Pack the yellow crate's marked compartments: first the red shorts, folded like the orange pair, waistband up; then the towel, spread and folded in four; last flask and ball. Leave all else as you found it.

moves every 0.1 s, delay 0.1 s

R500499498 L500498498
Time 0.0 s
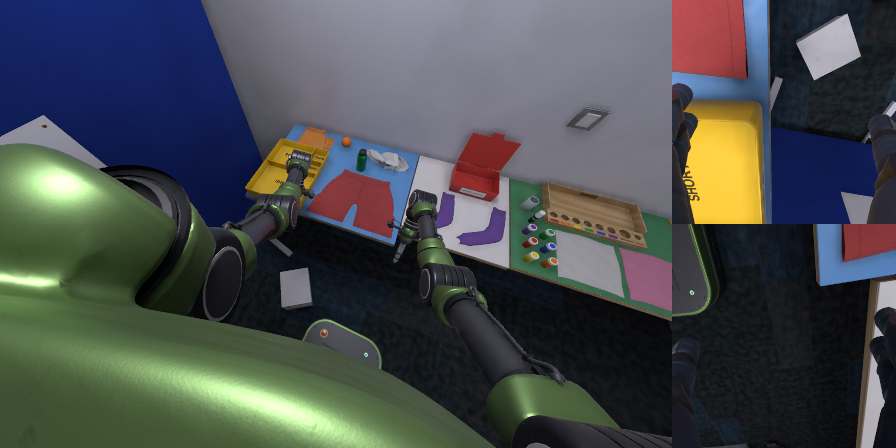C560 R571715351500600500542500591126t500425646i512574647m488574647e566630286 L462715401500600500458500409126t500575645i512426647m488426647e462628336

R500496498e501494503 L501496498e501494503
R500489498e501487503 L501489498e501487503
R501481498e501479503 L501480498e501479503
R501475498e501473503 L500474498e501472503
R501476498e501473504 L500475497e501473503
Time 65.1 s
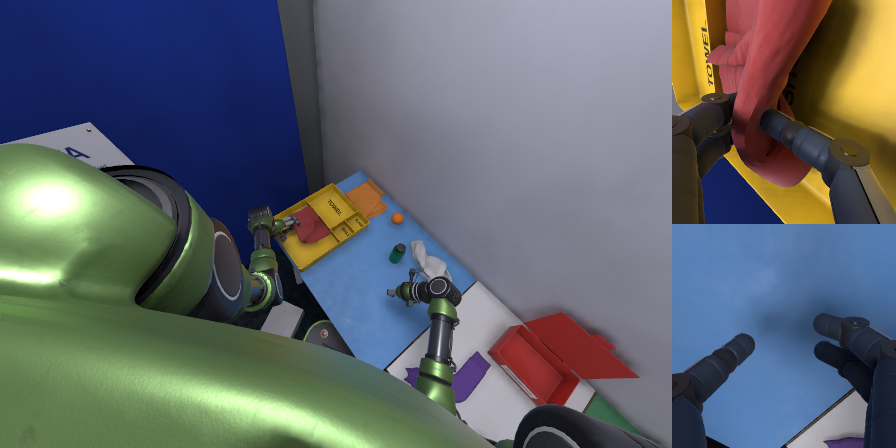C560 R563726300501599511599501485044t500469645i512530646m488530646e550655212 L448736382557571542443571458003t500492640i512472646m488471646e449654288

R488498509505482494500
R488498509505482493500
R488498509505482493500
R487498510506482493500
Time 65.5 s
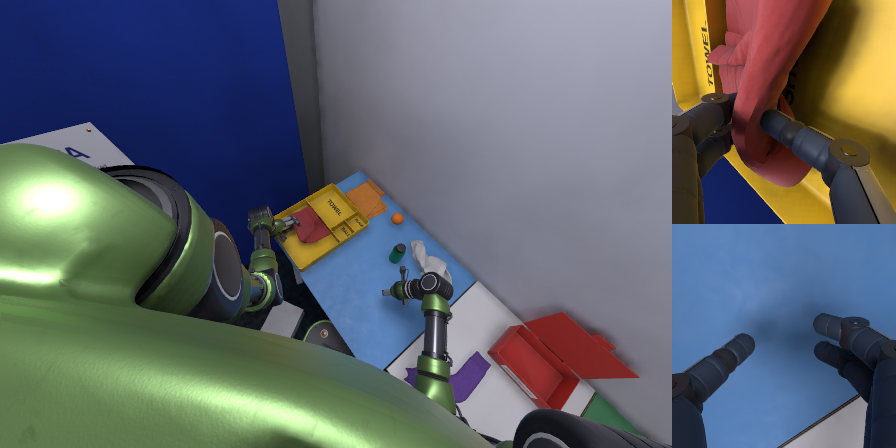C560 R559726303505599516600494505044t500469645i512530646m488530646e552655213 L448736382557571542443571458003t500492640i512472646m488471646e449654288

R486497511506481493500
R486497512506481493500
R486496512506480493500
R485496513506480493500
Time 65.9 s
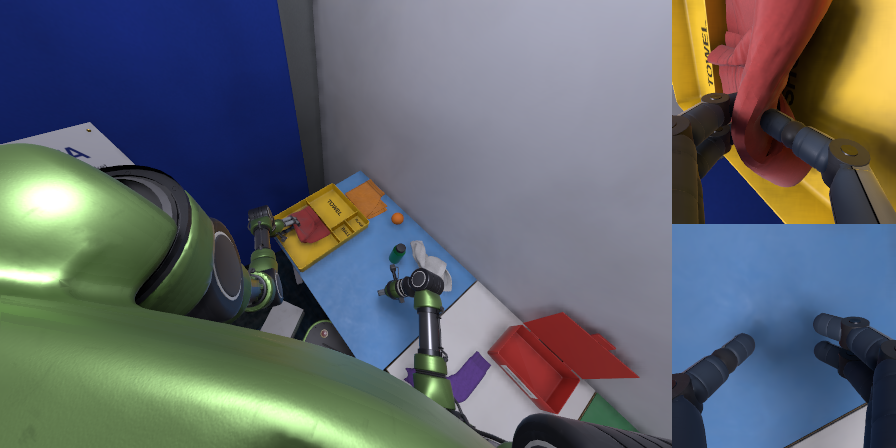C560 R555725307509597524596485524044t500469645i512530646m488530646e553655214 L448736382557571542443571458003t500492640i512472646m488471646e449654288

R485495513507480493500
R484495513507480493500
R483494513507480493500
R482494513507480493500
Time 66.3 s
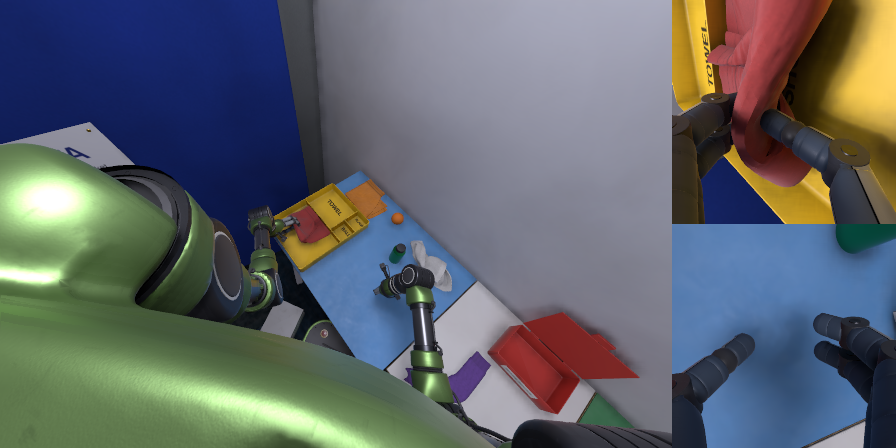C560 R550724312511594533587475543044t500469645i512530646m488530646e554655215 L448736382557571542443571458003t500492640i512472646m488471646e449654288

R481494513507480493500
R481493513508479493500
R480493513508479493500
R479492513507479493500
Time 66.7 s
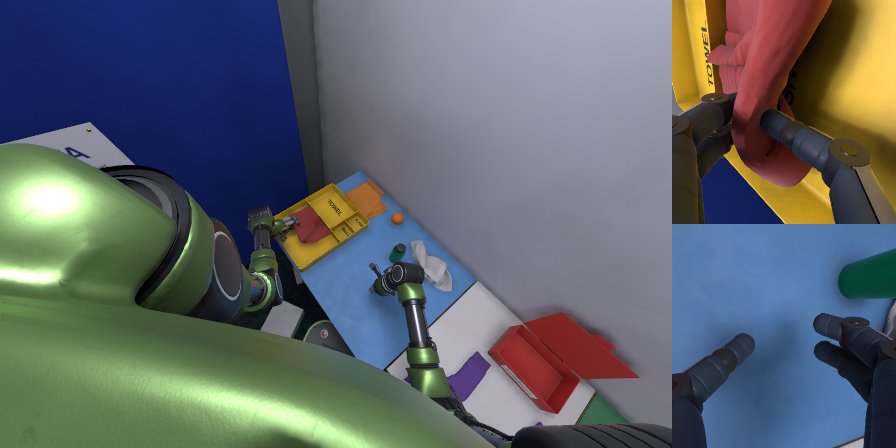C560 R544722316510590542574465558044t500469645i512530646m488530646e555655217 L448736382557571542443571458003t500492640i512472646m488471646e449654288

R479493512507480493500
R478494513507479493500
R478496514507479493500
R478497515507479492500
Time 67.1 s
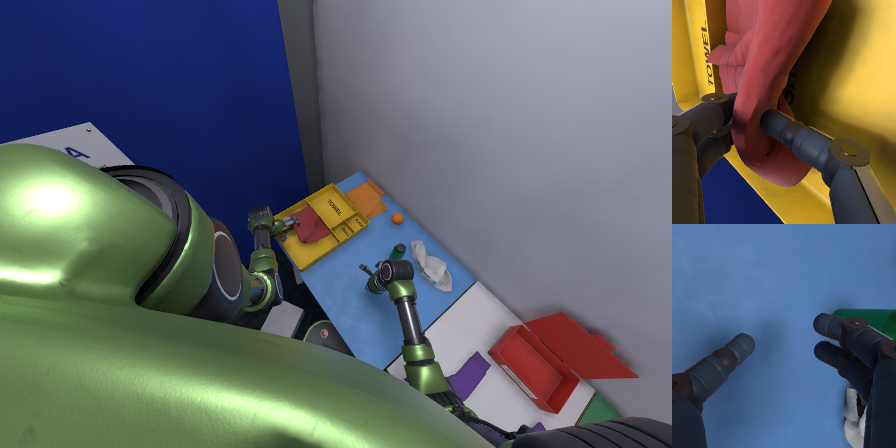C560 R538720321506586550556455570044t500469645i512530646m488530646e555656219 L448736382557571542443571458003t500492640i512472646m488471646e449654288

R478499516507478492500
R478501517507478491500
R478503518507478490500
R478504519507477490500
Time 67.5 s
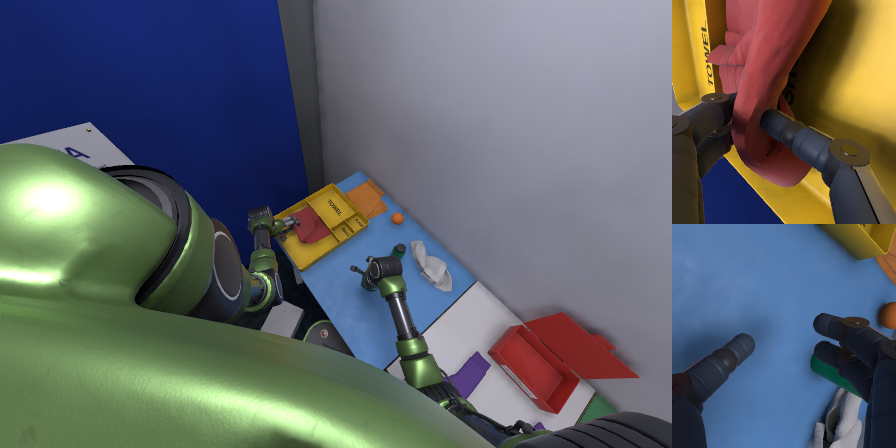C560 R531719326501582558534446577044t500469645i512530646m488530646e555656224 L448736382557571542443571458003t500492640i512472646m488471646e449654288

R477505519506477489500
R476505519506476489500
R476506518506476488500
R475506518506476489500
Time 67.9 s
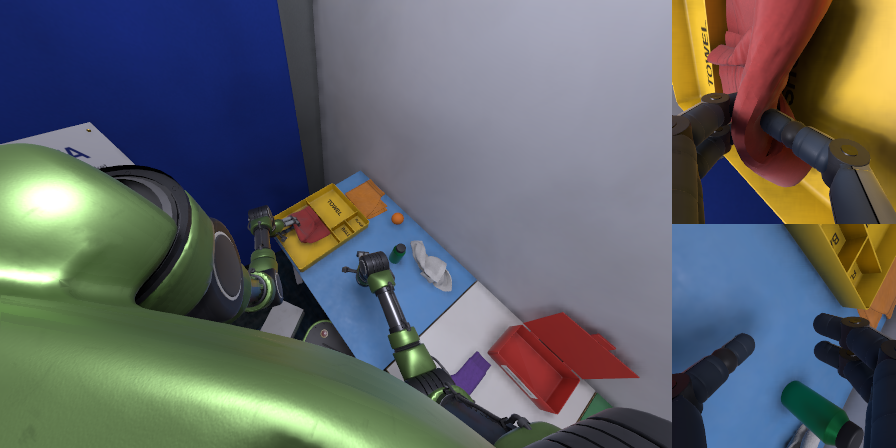C560 R523721333495578563508438578044t500469645i512530646m488530646e553655230 L448736382557571542443571458003t500492640i512472646m488471646e449654288

R475506517505476488500
R475506516505477488500
R474505515505477488500
R474506514505477488500
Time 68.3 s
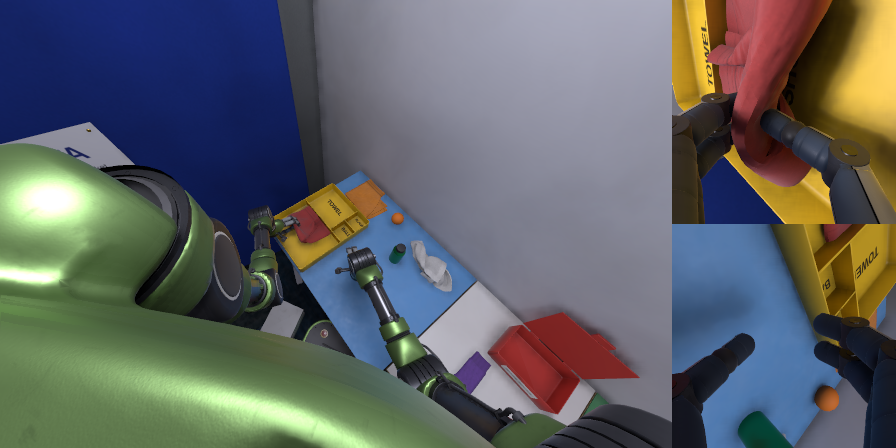C560 R515723339488575565480434572044t500469645i512530646m488530646e550655236 L448736382557571542443571458003t500492640i512472646m488471646e449654288

R474505513504477488500
R474504512504477488500
R475504511503477489500
R476503509503478489500
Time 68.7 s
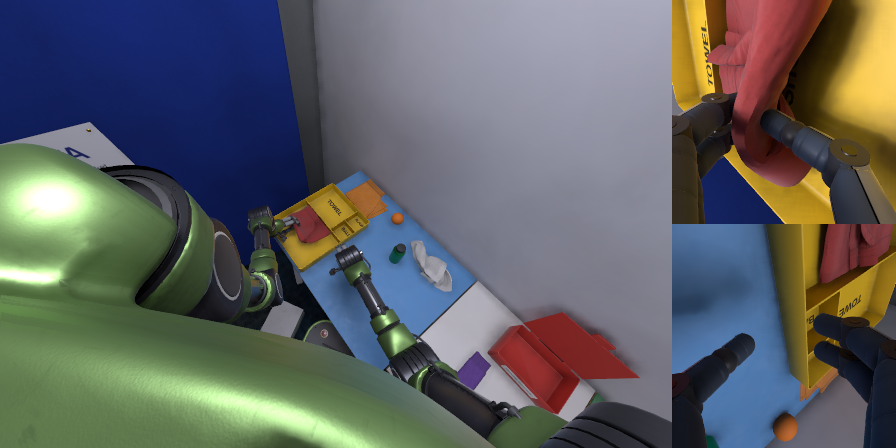C560 R507725343482574565454435561044t500469645i512530646m488530646e546653242 L448736382557571542443571458003t500492640i512472646m488471646e449654288

R477503508503479489500
R477503507503480489500
R478502506503481490500
R479502505502481490500
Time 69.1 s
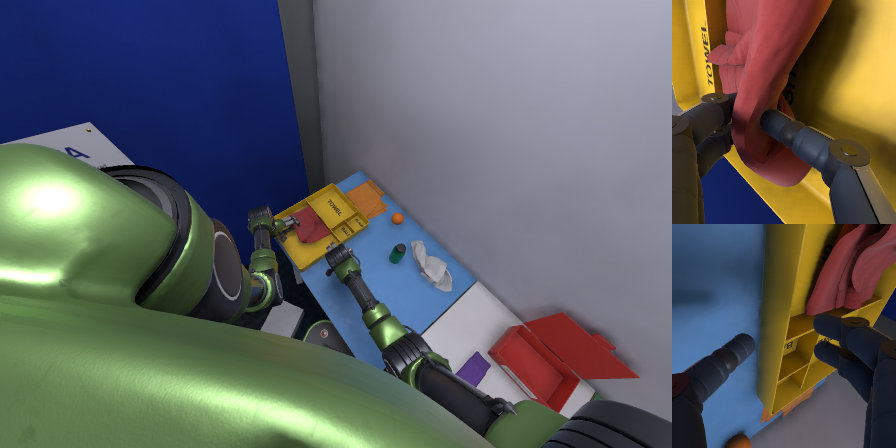C560 R499726347476575562434440546044t500469645i512530646m488530646e542652247 L448736382557571542443571458003t500492640i512472646m488471646e449654288

R480501504502482491500
R481501503502483491500
R482500502502486492500
R488499501501490494500
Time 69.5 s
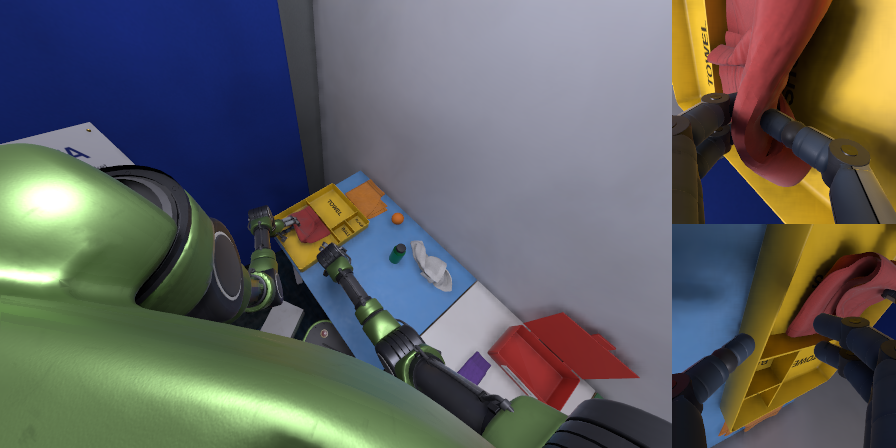C560 R492727348471576558421447530044t500469645i512530646m488530646e538650250 L448736382557571542443571458003t500492640i512472646m488471646e449654288

hold
R497499499
hold
hold
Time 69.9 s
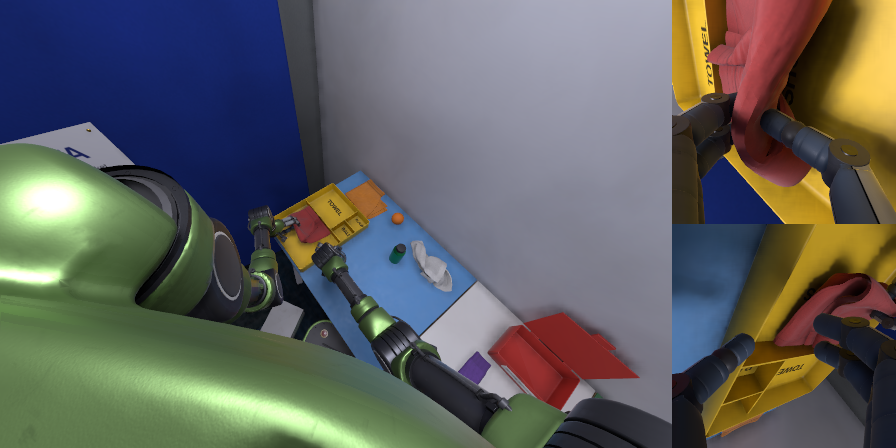C560 R489727349470577556416451522044t500469645i512530646m488530646e536649252 L449736382557571542443571458003t500492640i512472646m488471646e449654288

hold
hold
hold
R502499498
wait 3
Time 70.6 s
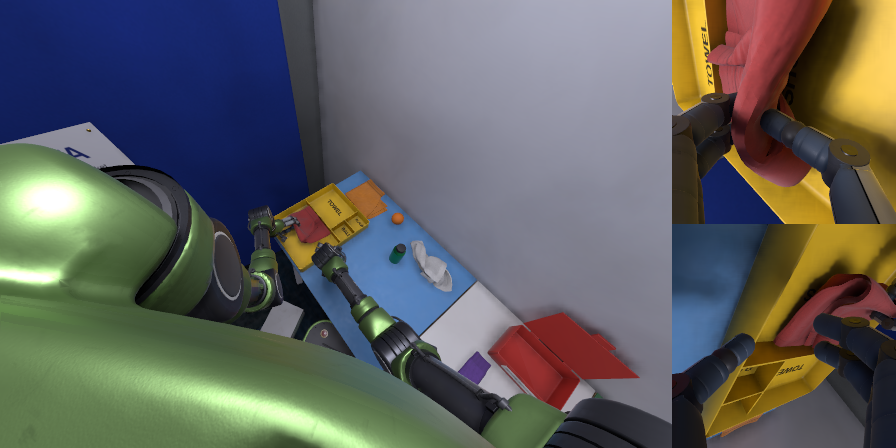C560 R489727348470577556416451522044t500469645i512530646m488530646e536649252 L448736382557571542443571458003t500492640i512472646m488471646e449654288

hold
L502496500
L504492501
L507488502499500501500
L509485503
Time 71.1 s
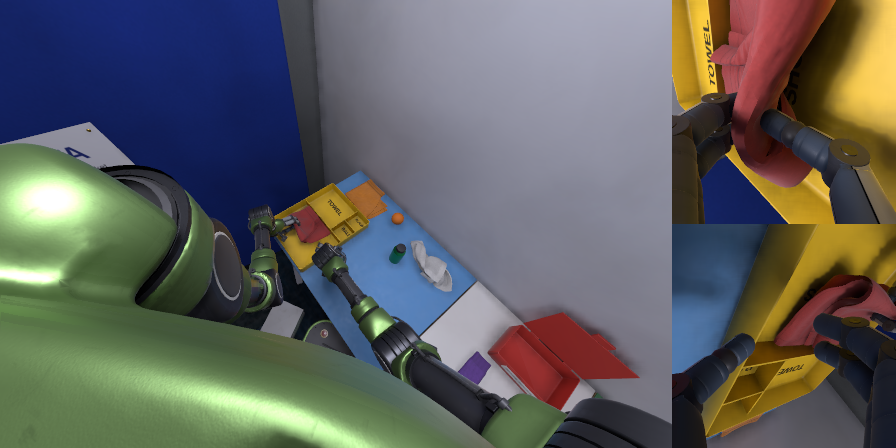C560 R490727348470577556416451522044t500469645i512530646m488530646e536649252 L449735382557571542443571458003t500492640i512472646m488471646e449654288

L511483504499500501500
L512481505499500501500
L514480506499500502500
L515479506499500502500
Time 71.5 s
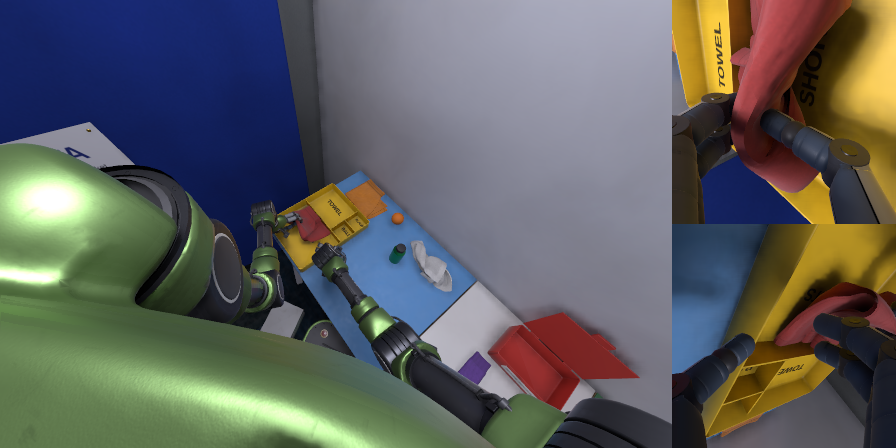C560 R489727348470577556416451522044t500469645i512530646m488530646e536649252 L452730384556572541442569457003t500492640i512472646m488471646e450654287

L516479506499500502500
L516478506499500502500
L517478507498500502500
L518479507498500502500
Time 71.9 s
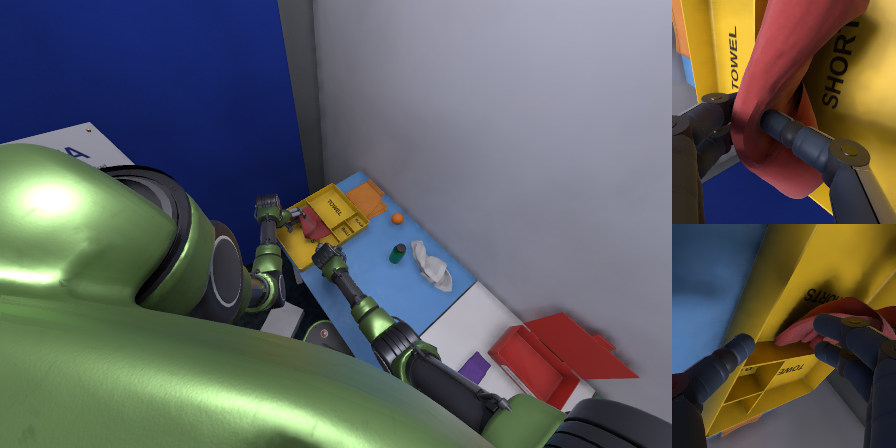C560 R489727348470577556416451522044t500469645i512530646m488530646e536649252 L457724386554574540440567456003t500492640i512472646m488471646e451654288

L518479508
L518480507499500502500
L517481507499500502500
L517482507498500502500
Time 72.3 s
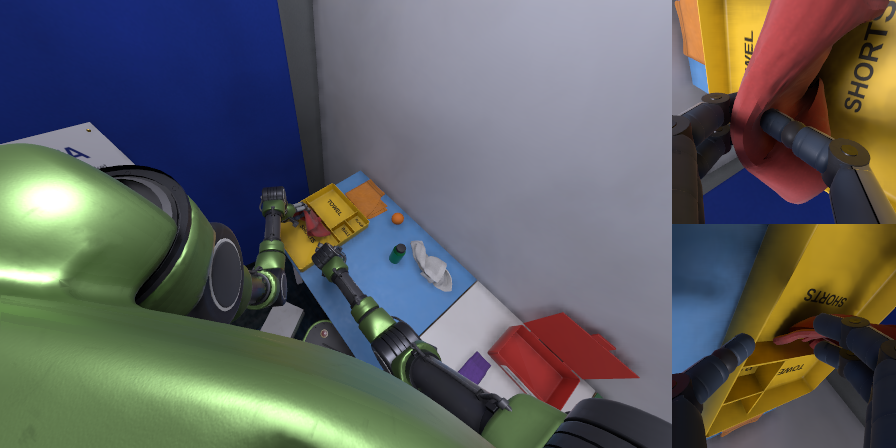C560 R489727348470577556416451522044t500469645i512530646m488530646e536649252 L462718389552576539439565454003t500492640i512472646m488471646e452653289

L516484506
L515485506499500501500
L513487505499500501500
L511489504
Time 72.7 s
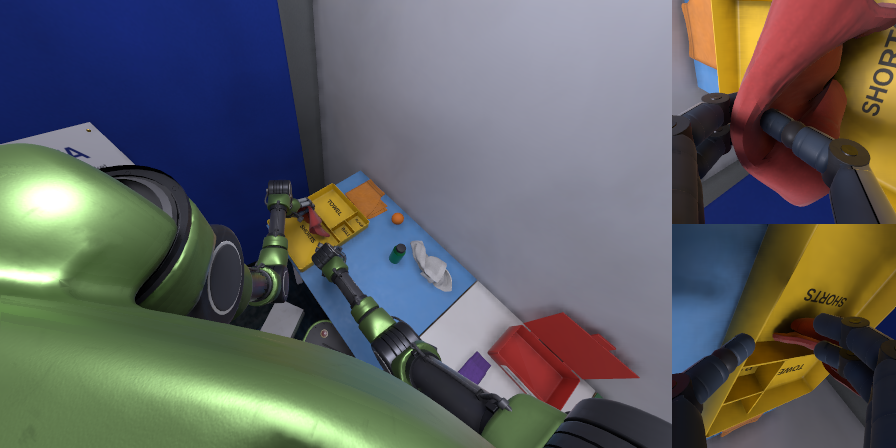C560 R489727348470577556416451522044t500469645i512530646m488530646e536649252 L467713391550578538438563453003t500492640i512472646m488471646e453653292

L508492502
L504495500500500501500
L502497499
hold
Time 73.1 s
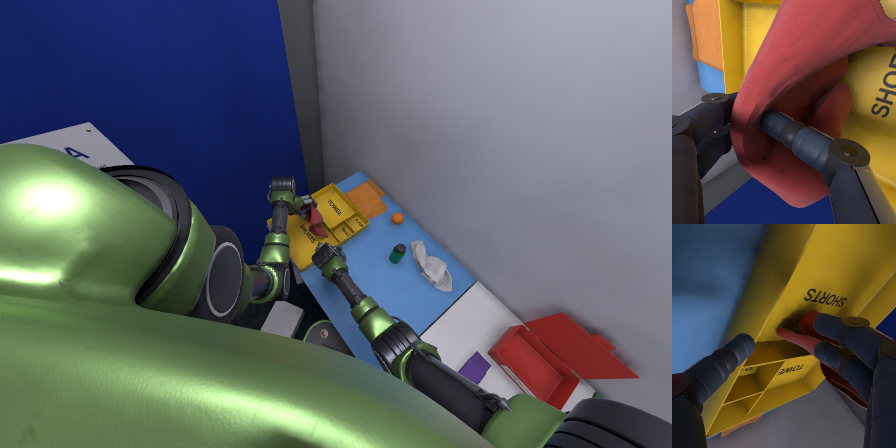C560 R489727348470577556416451522044t500469645i512530646m488530646e536649252 L469711392550579537437562453003t500492640i512472646m488471646e454652293

hold
hold
hold
hold
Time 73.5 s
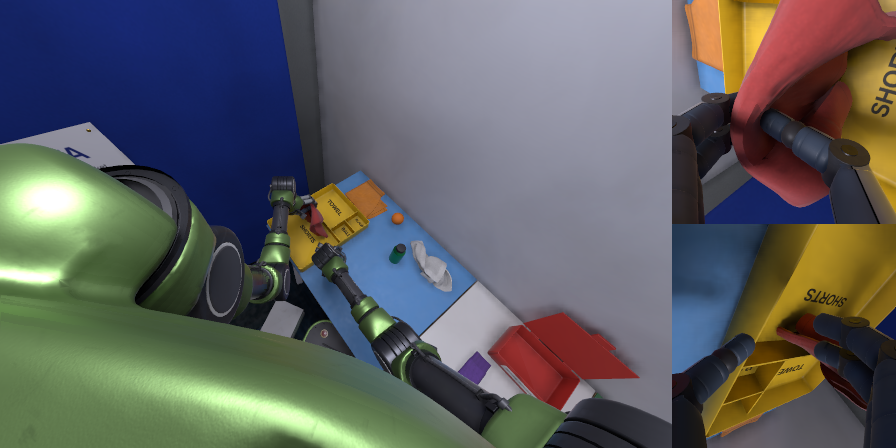C560 R489727348470577556416451522044t500469645i512530646m488530646e536649252 L469711392549579537437562453003t500492640i512472646m488471646e454652293

hold
hold
hold
hold
